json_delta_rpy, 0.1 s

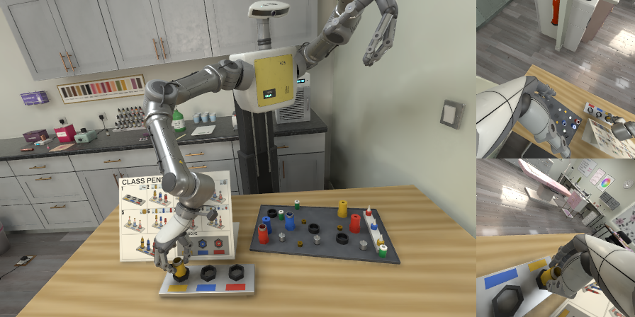R 555 -685 67, -2 -1 -100, 9 -100 1, 24, tips 15 28 134, 26 67 135, 7 69 135, -11 47 60. L 693 -204 585, -42 -54 -73, -79 -17 59, 104, tips 9 10 133, 25 -112 135, 6 -113 135, -11 -113 131. Base. Camera 1109 -708 593, -83 38 -40, 46 88 -12

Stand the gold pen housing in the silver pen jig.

{"right": {"grip": 0.27, "thumb": {"thumb_x": -0.3, "thumb_y": -2.8, "thumb_z": 0.1}, "index": {"index_x": 0.1, "index_y": 2.6, "index_z": 0.1}, "middle": {"middle_x": 0.0, "middle_y": 2.6, "middle_z": 0.2}}}
